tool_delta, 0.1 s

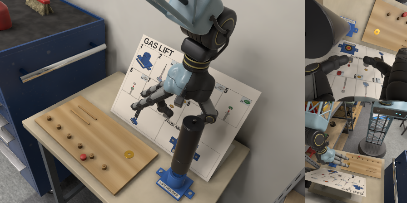R 124 461 473, -2 100 3, -90 -3 43, 37, tips 0 -32 157, 30 121 160, 0 29 160, -30 123 159. Camera 1393, 7 65 76, 99 -11 0

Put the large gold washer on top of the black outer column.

R499529538501500500495t500503501i500504496m500497500r500502498
